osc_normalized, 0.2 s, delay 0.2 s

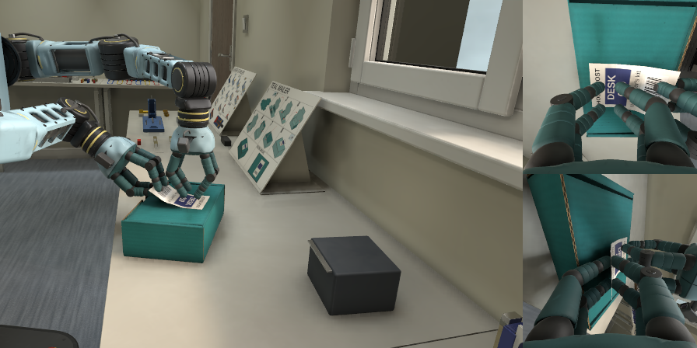R 498 9 99, 82 0 -57, 57 0 82, 0, tips 18 -4 131, 19 8 131, -19 9 130, -19 -3 131. L 571 14 99, -1 0 -100, -100 -1 1, 12, tips 18 14 131, 19 -14 131, -19 -14 131, -19 14 131. Base. Camera 760 -758 397, -6 95 -31, 100 8 6

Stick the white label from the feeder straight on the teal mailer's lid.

[0.000, 0.000, 0.000, 0.000, 0.000, 0.000, 1.00, 0.000, 0.000, 0.000, 0.000, 0.000, 0.000, 0.000, 0.000, 0.000, 0.000, 0.000, 0.000, 0.000, -0.001, -0.014, 0.000, 0.000, 0.000, 0.78, 0.000, 0.000, 0.000, 0.000, 0.000, 0.000, 0.000, 0.000, 0.000, 0.000, 0.000, 0.000, 0.000, 0.000, 0.000]
